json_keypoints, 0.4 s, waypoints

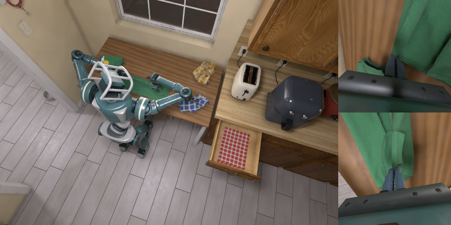R 368 -197 894, 21 0 -98, 98 -1 21, 5. L 435 163 846, 54 0 -84, -84 -1 -54, 3. Base. Camera -454 -548 2278, 41 11 -91, 31 -95 2
{"right": {"points": [342.2, -197.8, 1011.7, 355.5, -197.2, 891.8, 379.5, -197.3, 897.0]}, "left": {"points": [371.1, 162.4, 947.4, 425.5, 162.6, 839.8, 445.1, 162.8, 852.2]}, "base": [0.0, 0.0, 0.000]}

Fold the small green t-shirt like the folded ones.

{"right": {"points": [318.8, -197.1, 971.6, 333.8, -196.9, 851.8, 359.5, -197.0, 858.0]}, "left": {"points": [355.8, 161.4, 927.9, 419.9, 162.0, 826.0, 435.9, 162.3, 838.0]}, "base": [-0.1, 0.0, 0.000]}
